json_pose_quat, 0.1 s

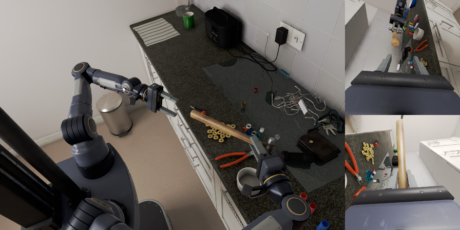R 611 -197 208, 18 98 0, 0 0 100, 24. L 450 101 191, 55 -82 -15, -29 -2 -96, 60. Camera 307 -559 844, 13 68 -72, 92 -35 -17
{"right": {"position": [0.611, -0.197, 0.208], "rotation": [0.062, 0.063, 0.704, 0.705], "gripper": 0.024}, "left": {"position": [0.450, 0.101, 0.191], "rotation": [0.112, -0.311, 0.692, -0.641], "gripper": 0.060}}

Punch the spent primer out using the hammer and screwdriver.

{"right": {"position": [0.611, -0.197, 0.210], "rotation": [0.063, 0.062, 0.703, 0.706], "gripper": 0.000}, "left": {"position": [0.459, 0.074, 0.201], "rotation": [0.151, -0.246, 0.689, -0.665]}}
